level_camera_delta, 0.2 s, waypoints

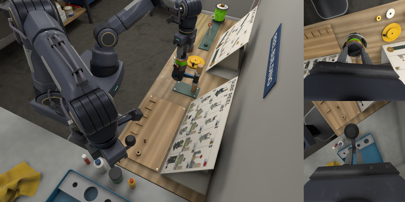R -102 517 203, 0 100 0, 63 0 -78, 9. L 156 580 741, 0 100 0, 68 0 73, 41. Base. Camera 802, 1 79 61, 100 -2 0

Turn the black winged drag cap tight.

R500500500500500500491 L500501500500485500510 B500500500
